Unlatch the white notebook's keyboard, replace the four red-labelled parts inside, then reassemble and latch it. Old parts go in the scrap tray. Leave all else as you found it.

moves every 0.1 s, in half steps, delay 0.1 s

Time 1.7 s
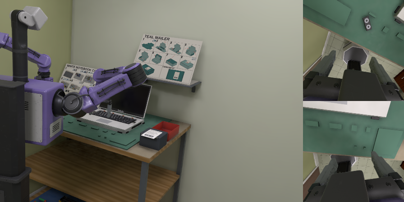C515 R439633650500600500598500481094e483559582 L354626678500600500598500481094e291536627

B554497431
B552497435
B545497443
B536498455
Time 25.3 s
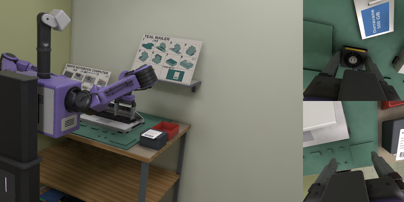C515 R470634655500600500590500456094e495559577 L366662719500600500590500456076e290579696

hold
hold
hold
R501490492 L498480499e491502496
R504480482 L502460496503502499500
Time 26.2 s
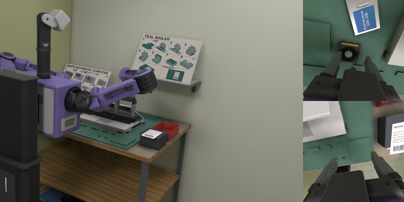C515 R471626647500600501590500456094e497565567 L371653715508599509588497453036e288577695

R504480482e507524484 L570468453530512472464
R501492494 L572472454530512472500
L575474455530512472500
L577478456531512475500
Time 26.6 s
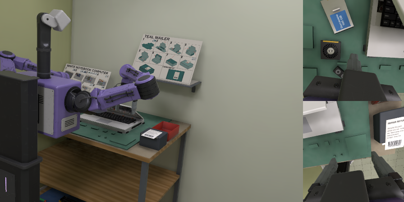C515 R472623645500600500590500456094e498568565 L382648708523594524584493447000e288575694

L579482457533510476500e553488520
L581486458533510476500e562492524
L583492459534510474500e579494525
L584492459536510475500e591496526
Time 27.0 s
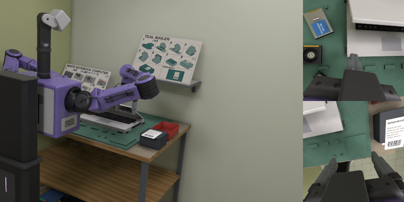C515 R472623645500600500590500456094e498568565 L397645701538583540580492440000e297573697

L586494460536510475500e604500523
L586492460535510476500e610508519
L584492459535508476500e614516515
L584490459536508475500
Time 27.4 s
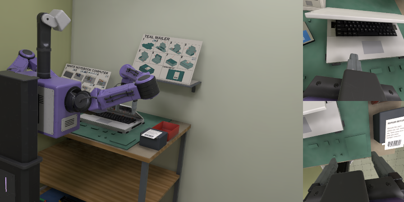C515 R472623645500600500590500456094e498568565 L412644693552567554575495434000e314572701

L584492459536508475500
L582492460535510476500
L569492465529508480500
L550494472523506484500
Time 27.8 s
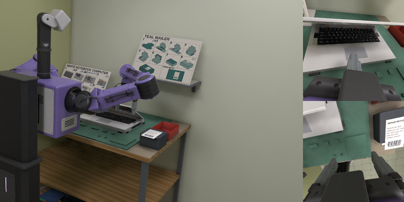C515 R472623645500600500590500456094e498568565 L426642686563546562571498429000e335576702

L527496484
L511498494
hold
hold
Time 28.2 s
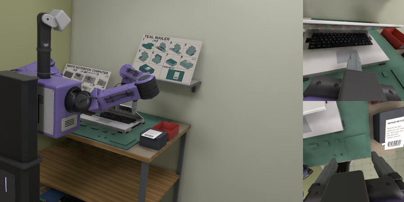C515 R472623645500600500590500456094e498568565 L431642683567538564570500428000e344579700

hold
hold
hold
L499500502
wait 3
L507506514503500499500
L516510527
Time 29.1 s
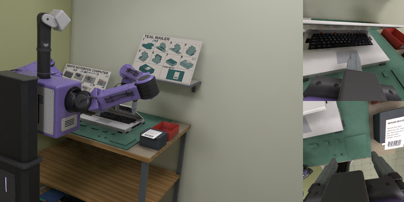C515 R472623645500600500590500456094e498568565 L432642684567537565570500428000e344579700

L526514540
L529508546
L525482542
L521450536501502498500
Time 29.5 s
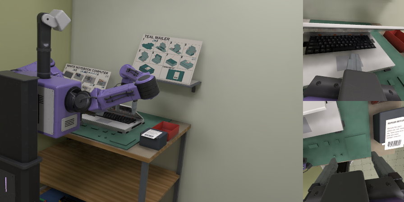C515 R472623645500600500590500456094e498568565 L436644691567537565570500428000e344579700

L516426533
L517420536
L519420540500500500500
L521424545
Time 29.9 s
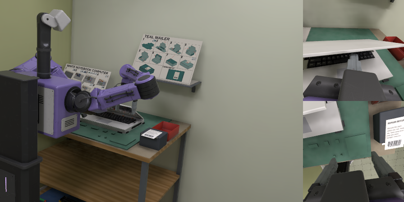C515 R472623645500600500590500456094e498568565 L439630698567537564569500428000e338570699

L525424551
L527428556
L529434562e485482495
L530438564e488488497
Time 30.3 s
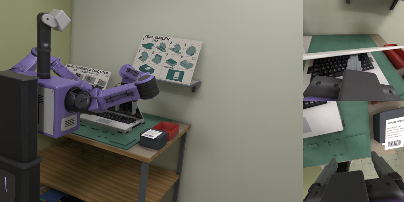C515 R472623645500600500590500456094e498568565 L444618707567537564569500428000e334565698

L531444567
L532448570
L535456573
L536462576
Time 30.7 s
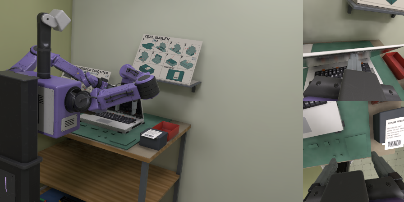C515 R472623645500600500590500456094e498568565 L450610718567537564569500428000e334564697

L537470578
L538478581
L540486582
L538492581
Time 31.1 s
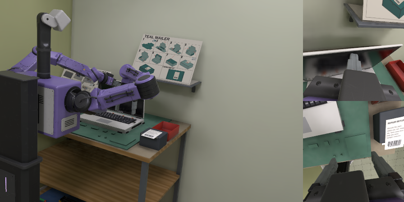C515 R472623645500600500590500456094e498568565 L456605732567537564569500428000e337564697

L537500578
L533504572e538526500
L528510563e535530501
L523510555e533528500
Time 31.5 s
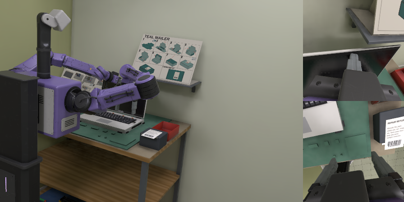C515 R472623645500600500590500456094e498568565 L463605745567537564569500427000e344567696

L520512547
L516510538
L507504514
L493496490
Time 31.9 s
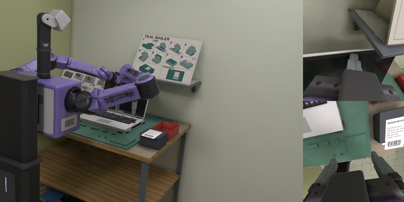C515 R472623645500600500590500456094e498568565 L467607753567536564569500428000e350572696

L486490474
L483488466
L487490474
hold
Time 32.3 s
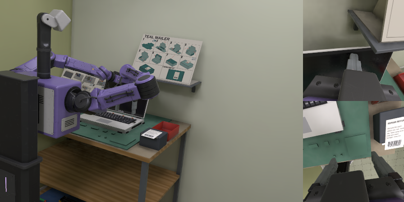C515 R472623645500600500590500456094e498568565 L464605749567536565569500428000e347569696

hold
hold
hold
hold
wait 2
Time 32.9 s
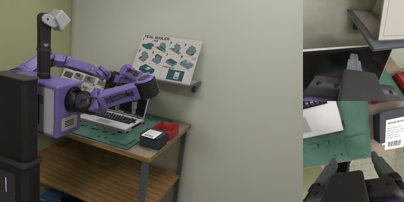C515 R472623645500600500590500456094e498568565 L464605748567536565569500428000e346569696

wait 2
R500506520505500498500e503502512 L495506498499498502500
R501514542511500494466e508506526 L487516494497496503540
R501526575520500489500e506498545 L478536490493492506540
R501534599528500486500e502490558 L467552490490488508540
